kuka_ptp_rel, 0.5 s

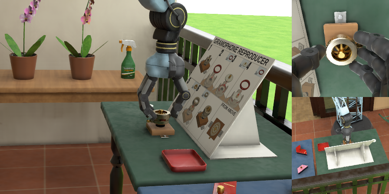R joints 63 52 43 107 -52 43 -152, 607 -330 66, -1 -1 -100, -95 31 0, 55, tips 0 -38 176, 30 30 177, 0 41 179, -30 28 177. Torso joints 480. Camera -1 -1462 453, 42 87 -26, 90 -42 5

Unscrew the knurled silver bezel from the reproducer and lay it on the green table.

PTP_REL {A1 -3.30, A2 -2.03, A3 -4.86, A4 -0.21, A5 5.40, A6 -2.54, A7 19.24}
GRIP(73.9)
SET_thumb({thumb_x 0.0, thumb_y -9.3, thumb_z 0.0})
SET_index({index_x 0.0, index_y 12.2, index_z 1.1})
SET_middle({middle_x 0.0, middle_y 9.1, middle_z 0.1})
SET_ring({ring_x 0.0, ring_y 14.7, ring_z 1.0})
